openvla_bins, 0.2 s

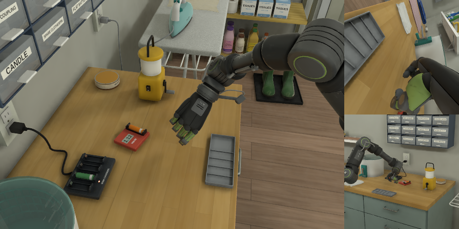R 33 61 917, -43 58 69, -37 59 -72, 20, tips 19 26 97, 20 75 97, 6 50 70, -12 46 63, -26 44 58. Camera 704, 1 -76 -65

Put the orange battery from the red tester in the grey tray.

97 116 138 129 136 139 61 128 128 128 128 128 128 128 128 128 128 128 128 128 128 128
